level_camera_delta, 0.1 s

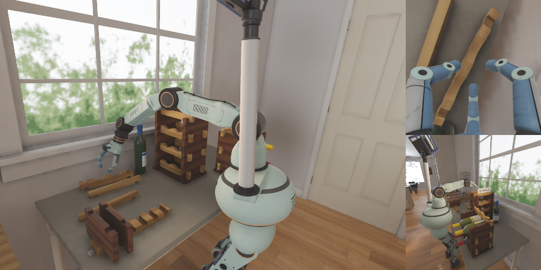R -477 576 1118, -33 90 -28, -64 0 77, 47, tips 0 -31 146, 28 16 147, -28 16 147. Base. Camera 663, 2 30 95, 100 -7 0

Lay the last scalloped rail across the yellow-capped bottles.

R500506500500500500499t500500500i499501500m500500500 B500500500
